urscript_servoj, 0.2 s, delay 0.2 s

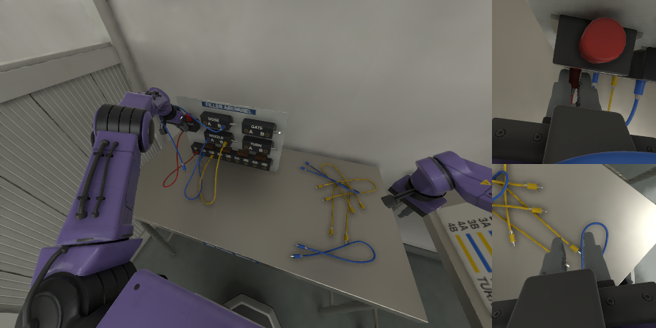R joints 135 53 39 105 71 85 -117, 529 -334 225, 20 -19 -96, -71 -70 0, 25. L joints 118 21 -29 48 54 -57 -31, 673 555 230, 48 2 -88, 3 -100 0, 13. Torso joints 825. Base. Head 20 46. Camera 119 27 693, 66 24 -71, 34 -94 0
servoj([2.3630, 0.9262, 0.6863, 1.8371, 1.2402, 1.4898, -2.0499]) # right
rq_move(187) # right
servoj([2.0677, 0.3598, -0.5092, 0.8353, 0.9435, -1.0011, -0.5488]) # left
rq_move(220) # left
set_torso([0.825])
set_base([0.000, 0.000, 0.0000])
set_head([0.3485, 0.8012])

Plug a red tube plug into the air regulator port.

servoj([2.3576, 0.9234, 0.6871, 1.8305, 1.2424, 1.4872, -2.0524]) # right
servoj([2.1103, 0.3529, -0.5036, 0.9116, 0.9473, -0.9352, -0.6108]) # left
rq_move(255) # left
set_base([0.000, 0.000, -0.0018])
set_head([0.3462, 0.8020])
